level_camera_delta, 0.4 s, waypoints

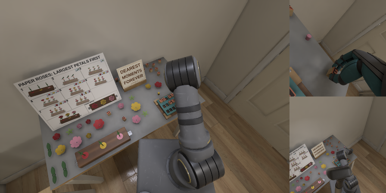R 301 697 492, 0 100 0, 79 0 61, 16, tips 13 25 104, 20 52 106, 6 54 105. Base. Head 1 57. Camera 737, 0 84 54, 100 0 0

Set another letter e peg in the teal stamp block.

R463457464509550496485t501514496i499492498m499494498
